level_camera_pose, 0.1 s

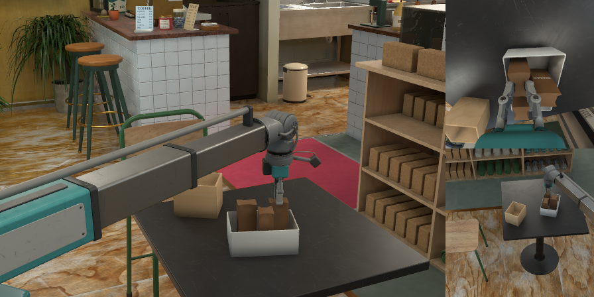R 136 595 1323, 0 100 0, 7 0 -100, 18. Camera 712, 0 33 94, 100 1 0
R534649581500600500507500400018

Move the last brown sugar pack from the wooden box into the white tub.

hold
